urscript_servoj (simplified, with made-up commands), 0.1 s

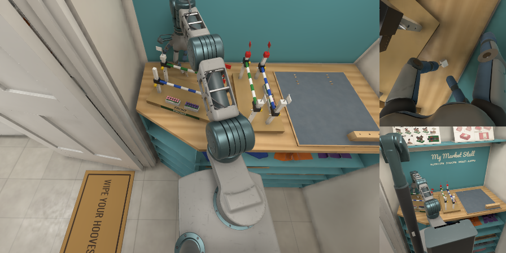R joints -11 -2 57 39 -2 81 46, 747 163 84, 4 1 -100, 86 -51 3, 33, tips 0 -26 157, 110 0 149, 0 26 158, -124 0 138. Torso joints 578. Base. Camera 7 160 674, 50 -3 -87, -5 -100 0
servoj([-0.2007, -0.0364, 0.9992, 0.6826, -0.0265, 1.4166, 0.8008])
rq_move(202)
set_thumb([0.000, -0.026, 0.157])
set_index([0.110, 0.000, 0.149])
set_middle([0.000, 0.026, 0.158])
set_ring([-0.124, 0.000, 0.138])
set_torso([0.578])
set_base([0.000, 0.000, 0.0000])

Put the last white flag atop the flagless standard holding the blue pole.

servoj([-0.1983, -0.0262, 0.9759, 0.7602, -0.0692, 1.3480, 0.8999])
rq_move(203)
set_index([0.108, 0.000, 0.150])
set_ring([-0.123, 0.000, 0.138])
